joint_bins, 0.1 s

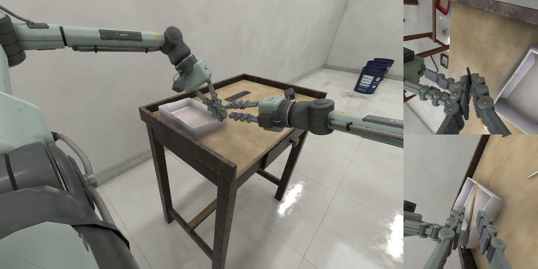R joints 93 -4 -106 68 -4 17 -4, 565 366 91, 4 96 -29, 20 -29 -94, 22. L joints -5 105 2 101 -46 61 31, 520 382 91, 32 -51 -80, -38 71 -60, 5. Torso joints 224. Camera 130 64 347, 58 60 -55, 72 -70 0

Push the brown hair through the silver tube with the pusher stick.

127 124 128 124 128 128 128 49 128 126 131 128 126 130 130 0 127
